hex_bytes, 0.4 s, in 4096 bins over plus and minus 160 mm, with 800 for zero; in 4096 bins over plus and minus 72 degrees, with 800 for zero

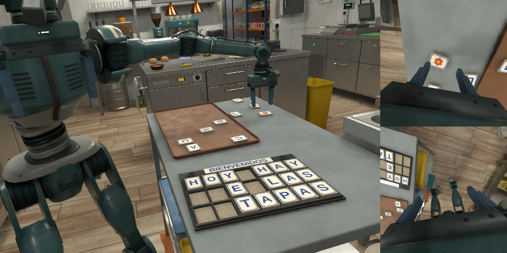R -233 102 448, 0 100 0, -75 0 -66, 110. L 269 347 1109, 0 100 1, -99 0 -16, 64. Base. Camera 404, -3 36 93, 100 9 0

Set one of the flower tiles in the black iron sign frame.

8008008008008008000007FC7FB7FE8007FF7F96BB45DA67753
